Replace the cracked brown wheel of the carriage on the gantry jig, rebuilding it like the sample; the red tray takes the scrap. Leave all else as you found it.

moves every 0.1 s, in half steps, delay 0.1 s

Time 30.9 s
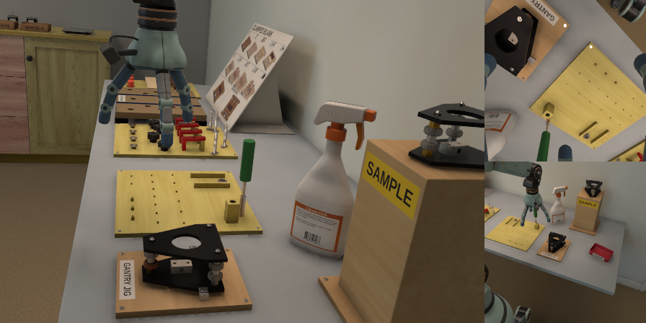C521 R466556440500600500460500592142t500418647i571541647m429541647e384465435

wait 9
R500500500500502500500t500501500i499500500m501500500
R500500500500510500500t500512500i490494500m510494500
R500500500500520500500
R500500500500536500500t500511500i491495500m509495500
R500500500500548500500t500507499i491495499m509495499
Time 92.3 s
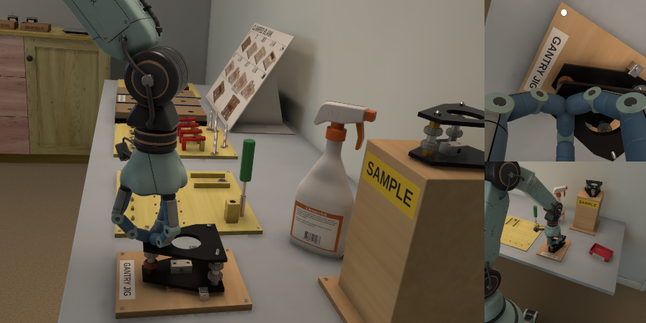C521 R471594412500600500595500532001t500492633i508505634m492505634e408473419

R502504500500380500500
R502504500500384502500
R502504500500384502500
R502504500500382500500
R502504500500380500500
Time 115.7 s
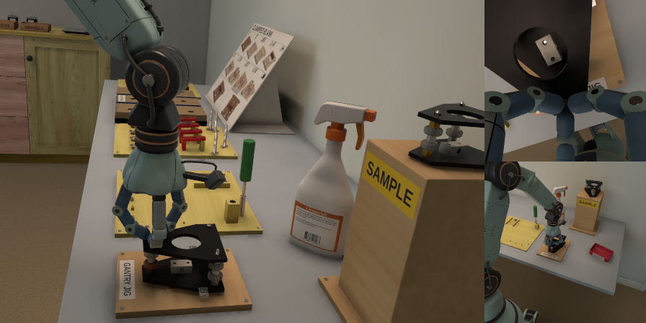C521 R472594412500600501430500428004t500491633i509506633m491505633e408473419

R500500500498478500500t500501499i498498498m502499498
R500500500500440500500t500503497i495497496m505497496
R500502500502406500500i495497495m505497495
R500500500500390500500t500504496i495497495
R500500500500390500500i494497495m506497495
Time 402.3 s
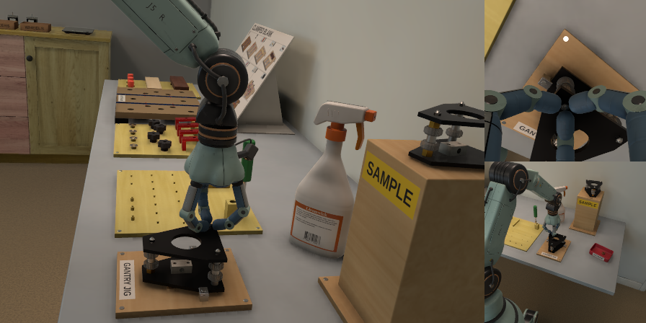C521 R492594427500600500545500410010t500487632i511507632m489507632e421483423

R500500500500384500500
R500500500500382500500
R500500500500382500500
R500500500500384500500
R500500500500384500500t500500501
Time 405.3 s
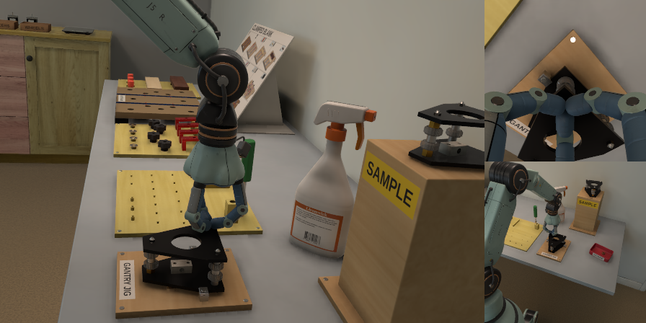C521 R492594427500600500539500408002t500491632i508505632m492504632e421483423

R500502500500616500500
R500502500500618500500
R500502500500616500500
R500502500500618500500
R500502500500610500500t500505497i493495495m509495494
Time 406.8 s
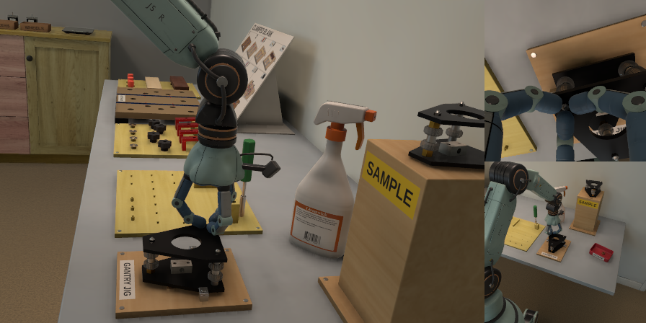C521 R492594427500600500454500411009t500488632i511507632m489506633e421483423

R500500500500390500500
R500500500500390500500
R500500500500388500500
R500500500500390500500
R500500500500388500500
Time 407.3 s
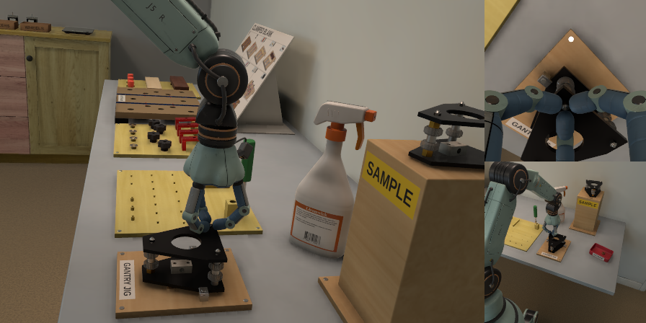C521 R492594427500600500555500416010t500487632i511507632m489506633e421483423

R500500500500390500500
R500500500500392500500
R500500500500390502500
R500500500500388502500
R502500500500388500500
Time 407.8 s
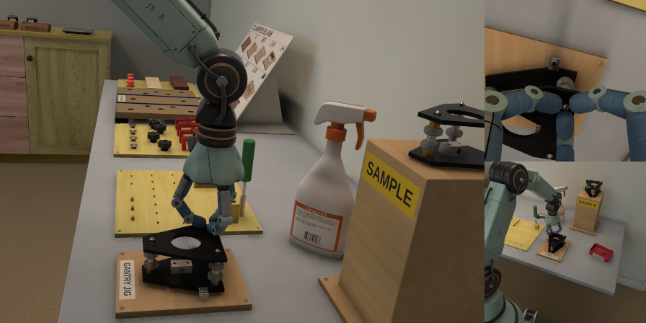C521 R492594427500600500600500505010t500487632i511507632m489506633e421483423

R500500500500390500500
R500500500500390500500
R500500500500390500500
R500500500500390500500
R500500500500390500500
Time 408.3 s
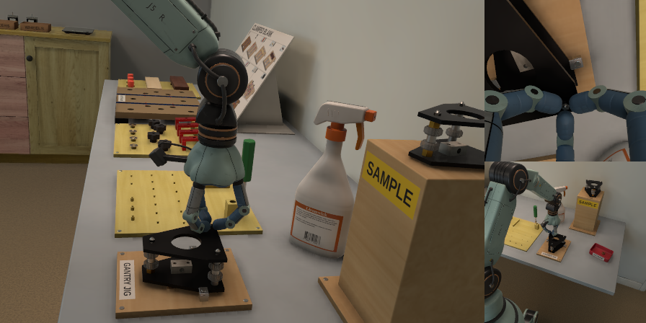C521 R492594427500600500545500589010t500487632i511507632m489506633e421483423

R500500500500390500500
R500500500500390500500
R500500500500394500500t500504500i496498500m504498500
R500500500500426500500
R500500500500460500500t500504500i496498500m504498500
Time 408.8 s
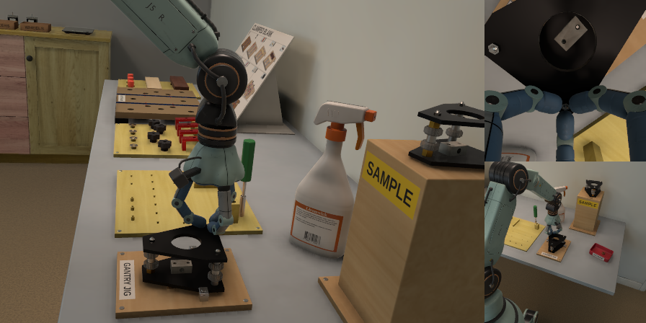C521 R492594427500600500446500584009t500488632i511507632m489506633e421483423

R500500500500482500500i498499500m504497500
Rt500502498i497498497m504498497
Ri496497496m504497496
Rt500502498m504498496
R500502500500504500500
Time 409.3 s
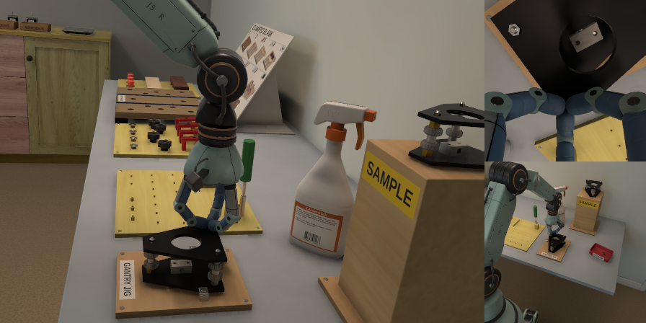C521 R492594427500600500431500572002t500491632i508505632m492504633e421483423

R500502500500526500500
R500502500500548500500t500503498i496497497m505498496
R500502500500556500500t500504498i495496497m506497496
R500502500500558500500i494496496
R500502500500558500500t500505497i494495495m507497495
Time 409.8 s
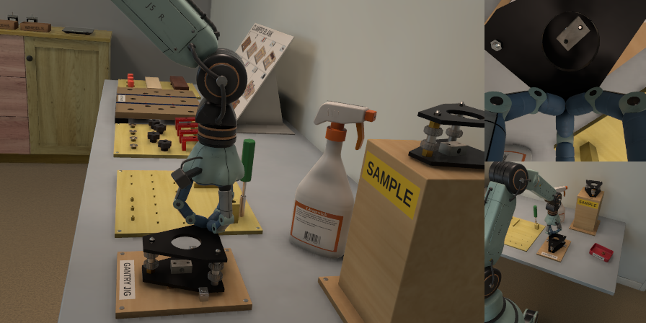C521 R492594427500600500455500589002t500491632i508505632m492504632e421483423

R500502500500558500500i493495495m508496494
R500502500500558500500t500506496i492495494
R500502500500558502500i492494493m509495493
R500502500500560502500
R500502500500558500500t500507495i490493492m510495492
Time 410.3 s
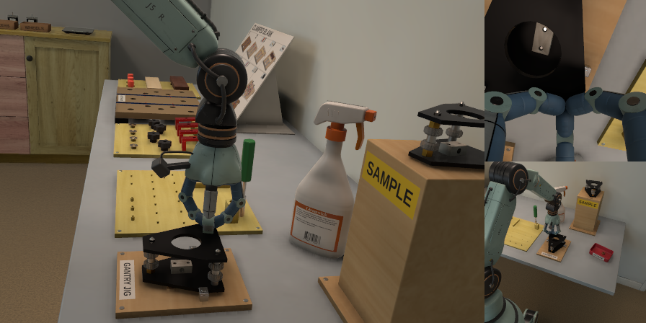C521 R492594427500600500508500600002t500491632i508505632m492504632e421483423

R500502500500558500500t500508495m511494491
R500502500500558500500t500508494i489492491m512494490
R500502500500558500500
R500502500500558500500t500509493i488492489m513493489
R500502500500558500500
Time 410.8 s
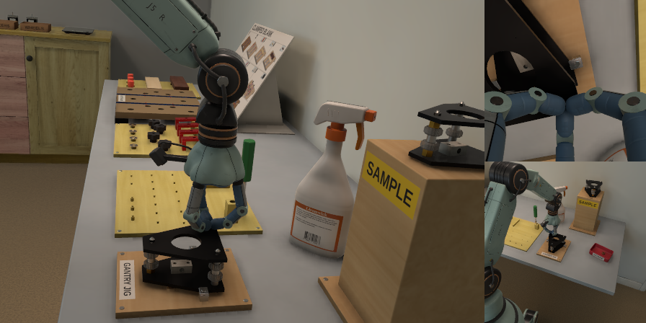C521 R492594427500600500560500580002t500491632i508505632m492504632e421483423

R500502500500556500500t500510493i487491489m514493488
R500502500500556500500t500511492i486490488m515492487
R500502500500558500500
R500502500500560500500t500512491i485490486m516491485
R500502500500558500500
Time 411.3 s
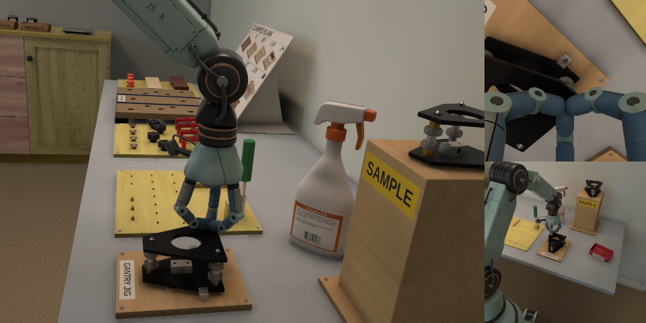C521 R492594427500600500593500537002t500491632i508505632m492504632e421483423

R500502500500558500500t500513490i484489485m517491484
R500502500500558500500
R500502500500558500500t500514490i483488484m518490483
R500502500500556500500t500514489i482488483m519490482
R500502500500554500500
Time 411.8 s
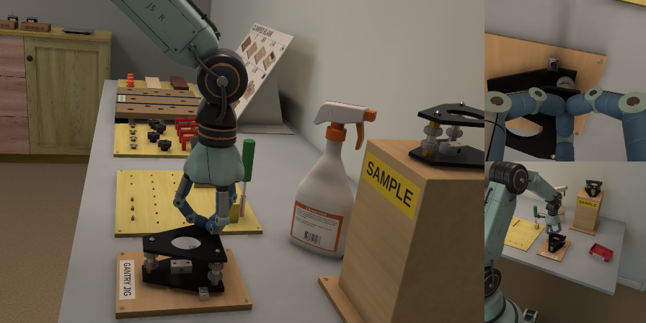C521 R492594427500600500599500483002t500491632i508505632m492504632e421483423

R502502500500554500500t500515488i481487481m520489480
R502502500500552500500
R502502500500552500500t500516487i480487480m521489479
R502502500500552500500
R502502500500552500500t500517486i479486478m522488477
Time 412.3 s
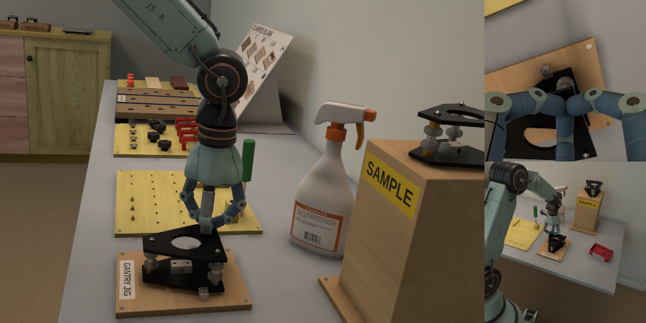C521 R492594427500600500578500437002t500491632i508505632m492504632e421483423

R502502500500552500500
R502502500500552500500t500517485i478485477m523488476
R502502500500552500500
R502502500500552500500t500518484i477485475m524487474
R502502500500552500500
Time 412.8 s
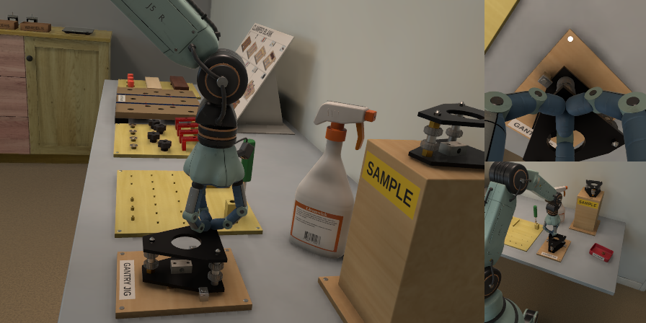C521 R492594427500600500538500408002t500491632i508505632m492504632e421483423

R502502500500552500500
R500500500500486500500
hold
hold
hold
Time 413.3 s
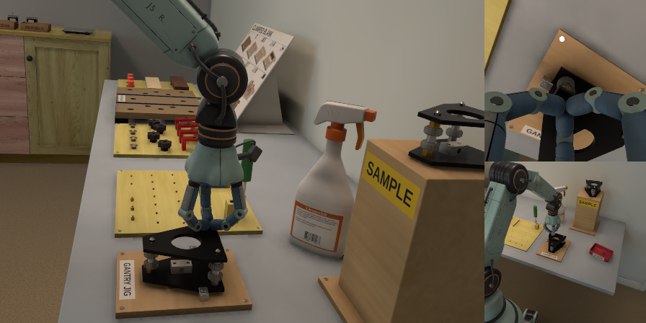C521 R492594427500600500525500403002t500491632i508505632m492504632e421483423

hold
R500500500500510500500
R500500500500520500500
R500500500500524500500
R500500500500524500500
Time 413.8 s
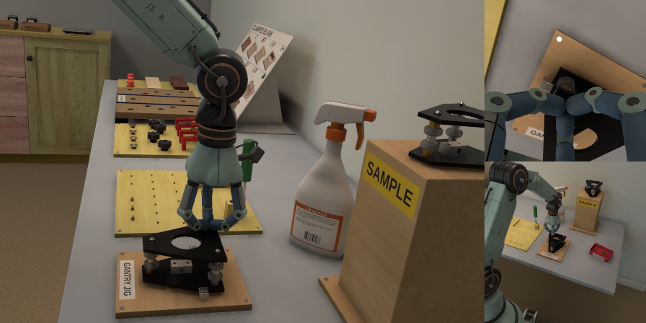C521 R492594427500600500516500401002t500491632i508505632m492504632e421483423

R500500500500524500500t500519484i477484474m524487473
R500500500500524500500
R502500500500524500500
R502502500500522500500t500515488i481487481m520489481
R502502500500514500500t500505496i492495494m507496494
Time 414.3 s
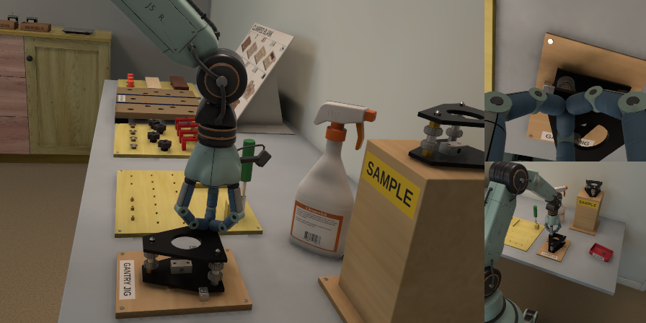C521 R492594427500600500494500400002t500491632i509505632m493505632e421483423

Rt500499500i500501500m499500500
Rt500497500i502502500m497501500
Rt500495500i504503500m495502500
Rm496502500
hold
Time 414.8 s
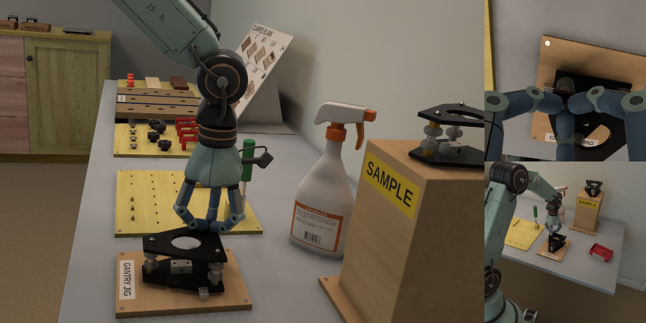C521 R492595427500600500490500401009t500487632i511506632m490506632e421483423

Rm498501500
R500498500t500499500
R500488500
R498474500500498500500t500494500i505503500m495503500
R486456499500482500500t500483502i515509501m485509501
R472440497500462500500t500480506i520511507m480511507
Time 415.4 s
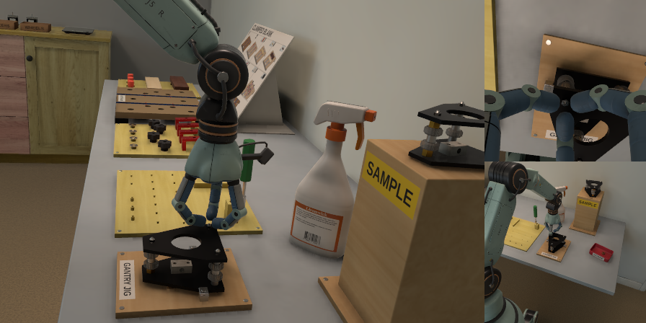C521 R492592427500600500490500400015t500484632i513508632m487508632e420482423

R456430496500438500500t500483506
R446426494500420500500
R444430494500420500500m497502502
R452440496500432502500
R466458497498450502500
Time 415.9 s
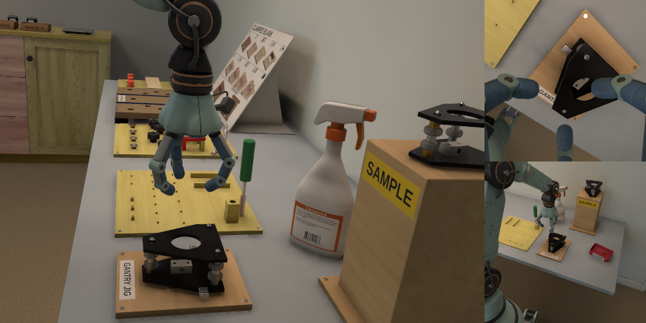C521 R480574426501600501546500411059t500463639i533518639m467518639e403471422

R480474499498468502500
R490488498500484502500
Rt500499501
R500500500500500500500
hold
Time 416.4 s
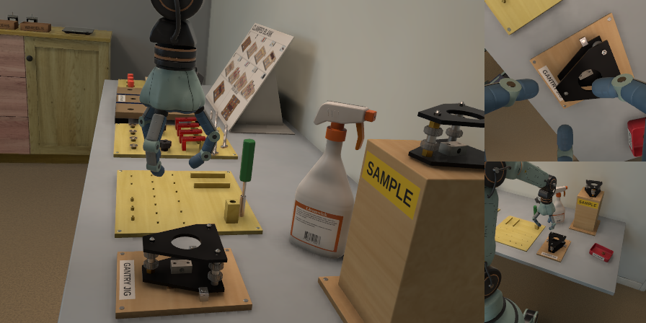C521 R475567425500600500569500427059t500462639i533519639m467519640e397468422

hold
hold
hold
hold
hold
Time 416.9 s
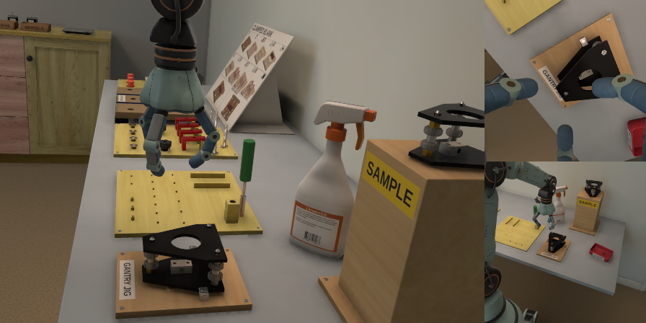C521 R475567425500600500569500427060t500462640i533519639m467519640e397468422

hold
hold
hold
hold
hold
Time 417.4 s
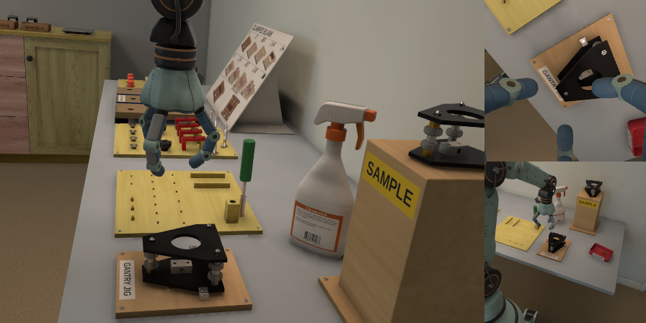C521 R475567425500600500569500427060t500462640i533519639m467519640e397468422

done
